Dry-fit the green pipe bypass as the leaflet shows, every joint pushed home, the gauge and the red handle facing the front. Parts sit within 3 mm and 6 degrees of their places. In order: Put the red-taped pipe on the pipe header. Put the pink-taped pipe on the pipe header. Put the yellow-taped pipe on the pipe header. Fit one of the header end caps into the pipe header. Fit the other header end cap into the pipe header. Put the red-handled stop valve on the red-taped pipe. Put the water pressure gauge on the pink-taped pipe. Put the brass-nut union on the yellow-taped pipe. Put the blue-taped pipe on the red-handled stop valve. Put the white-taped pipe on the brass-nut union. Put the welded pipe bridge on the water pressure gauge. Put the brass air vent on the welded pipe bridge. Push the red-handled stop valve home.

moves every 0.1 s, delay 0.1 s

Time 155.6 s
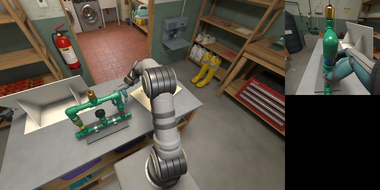C549 R469631348502576436400500497042t512512604i520566605m505567605e512561315

R501473523
R501470526
R503468529
R505465533
R507464535
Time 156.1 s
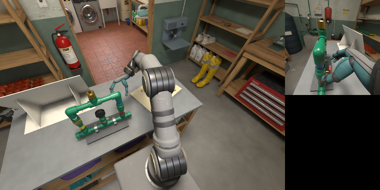C549 R469620358502577436400500497055t512505604i520573605m505573605e512563318

R507468532
R506475525
R503485515
hold
R500497502
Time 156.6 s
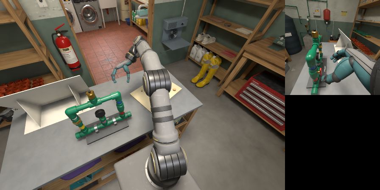C549 R472608369502577436400500497055t512505604i520573605m505573605e512572326

hold
hold
hold
hold
hold
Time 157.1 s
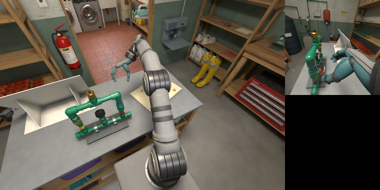C549 R472607370502576436400500497055t512505604i520573605m505573605e512572327

hold
hold
hold
hold
hold
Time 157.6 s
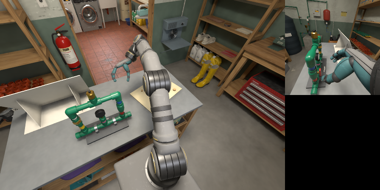C549 R472607370502576436400500497055t512505604i520573605m505573605e512572327

done
